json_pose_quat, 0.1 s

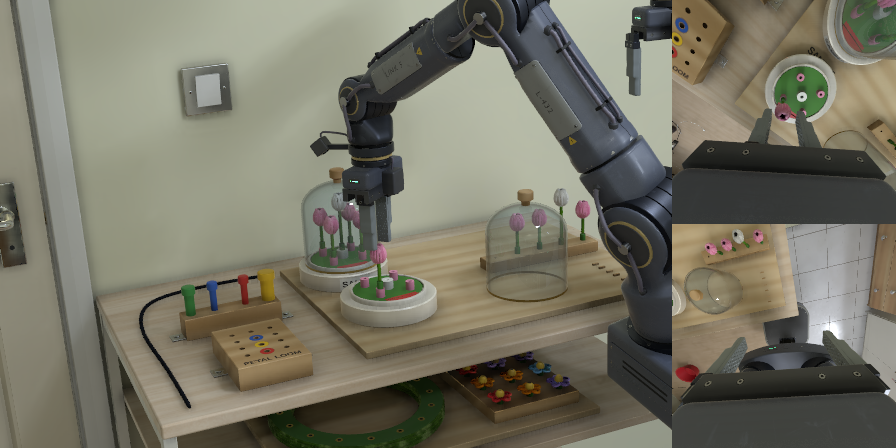R 377 -7 342, 0 0 -100, 0 -100 0, 110. L 416 472 146, -1 0 -100, 69 -72 0, 34. Base. Camera -1097 894 673, 93 -22 -30, -25 -97 -7
{"right": {"position": [0.377, -0.007, 0.342], "rotation": [0.001, 1.000, 0.000, 0.000], "gripper": 0.110}, "left": {"position": [0.416, 0.472, 0.146], "rotation": [0.000, -0.927, -0.375, 0.004], "gripper": 0.034}, "base": [0.000, 0.000, 0.000]}

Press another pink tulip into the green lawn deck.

{"left": {"position": [0.430, 0.442, 0.170], "rotation": [0.000, -0.927, -0.374, 0.005]}}
